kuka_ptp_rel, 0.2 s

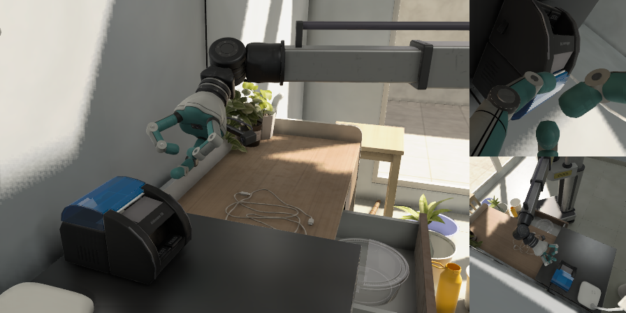R joints -61 226 223 53 -74 -81, 341 932 213, -54 61 -57, -41 40 82, 10, tips 0 0 147, 17 9 109, -16 10 108. Torso joints 624. Camera -276 1117 487, 84 -39 -37, -42 -91 0

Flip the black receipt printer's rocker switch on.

PTP_REL {A1 0.13, A2 -0.4, A3 -0.5, A4 1.08, A5 0.09, A6 -0.37}
GRIP(9.7)
SET_torso({t1 -20.0})
